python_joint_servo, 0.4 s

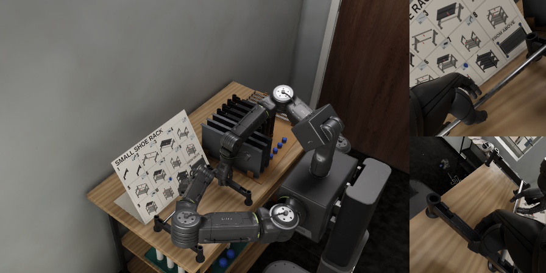R joints 102 25 -109 108 98 -58 -6, 420 -16 66, -2 -37 -93, 6 93 -37, 16, tips 14 26 105, 17 55 106, 3 54 105, -8 34 55, -18 33 50. L joints 99 49 -109 120 58 -66 80, 497 146 69, -10 -4 -99, -99 2 10, 31, tips 9 -18 104, 18 -61 105, 4 -62 105, -8 -34 56, -18 -33 51. Torso joints 637. Base. Camera -214 1020 1407, 44 -60 -67, -81 -59 0
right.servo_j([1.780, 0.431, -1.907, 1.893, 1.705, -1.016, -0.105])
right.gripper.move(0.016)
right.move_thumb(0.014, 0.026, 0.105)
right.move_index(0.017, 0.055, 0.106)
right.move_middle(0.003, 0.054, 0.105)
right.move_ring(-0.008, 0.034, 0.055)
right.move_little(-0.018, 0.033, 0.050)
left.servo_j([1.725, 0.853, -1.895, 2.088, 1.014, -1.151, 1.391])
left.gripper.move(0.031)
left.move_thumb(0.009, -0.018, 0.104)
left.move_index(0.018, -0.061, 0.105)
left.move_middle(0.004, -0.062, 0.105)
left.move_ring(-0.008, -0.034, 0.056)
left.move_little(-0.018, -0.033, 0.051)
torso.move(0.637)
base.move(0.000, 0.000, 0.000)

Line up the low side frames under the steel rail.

right.servo_j([1.771, 0.480, -1.898, 1.943, 1.683, -0.974, -0.126])
right.gripper.move(0.001)
right.move_thumb(0.015, 0.047, 0.097)
right.move_index(0.017, 0.047, 0.104)
right.move_middle(0.004, 0.043, 0.100)
right.move_little(-0.018, 0.033, 0.051)
left.servo_j([1.725, 0.853, -1.895, 2.089, 1.014, -1.152, 1.392])
left.move_thumb(0.009, -0.017, 0.104)
left.move_middle(0.003, -0.062, 0.105)
left.move_little(-0.018, -0.033, 0.050)
